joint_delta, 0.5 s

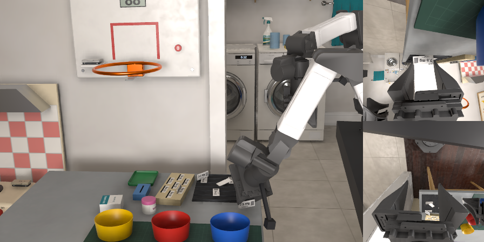R joints 44 19 86 77 89 42, 268 -59 200, -4 -2 -100, -3 100 -2, 75. L joints -3 27 127 -3 44 -50, 448 223 41, 38 -70 -60, 87 50 -2, 49. Camera 335 1395 603, 23 -93 -27, -97 -24 -3

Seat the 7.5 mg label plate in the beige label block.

L579493415444635712490
